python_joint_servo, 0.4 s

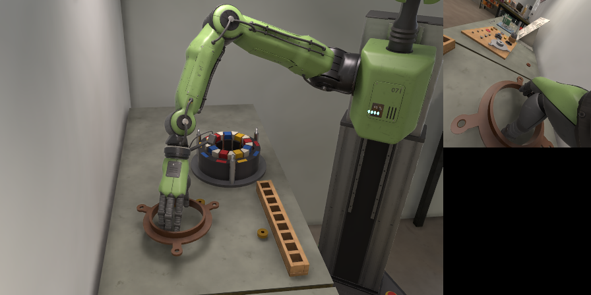R joints -47 131 92 12 117, 546 -396 62, -3 0 -100, 95 31 -3, 95, tips 22 7 127, 22 116 119, 4 117 124, -13 112 120. Torso joints 634. Base. Camera 1235 43 725, -78 -37 -50, -44 90 2
arm.servo_j([-0.817, 2.286, 1.604, 0.213, 2.043])
arm.gripper.move(0.095)
arm.move_thumb(0.022, 0.007, 0.127)
arm.move_index(0.022, 0.116, 0.119)
arm.move_middle(0.004, 0.117, 0.124)
arm.move_ring(-0.013, 0.112, 0.120)
torso.move(0.634)
base.move(0.000, 0.000, 0.000)

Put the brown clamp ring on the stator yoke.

arm.servo_j([-0.825, 2.288, 1.608, 0.200, 2.044])
arm.gripper.move(0.096)
arm.move_thumb(0.029, -0.028, 0.116)
arm.move_index(0.023, 0.122, 0.116)
arm.move_middle(0.002, 0.132, 0.117)
arm.move_ring(-0.017, 0.128, 0.113)
torso.move(0.682)
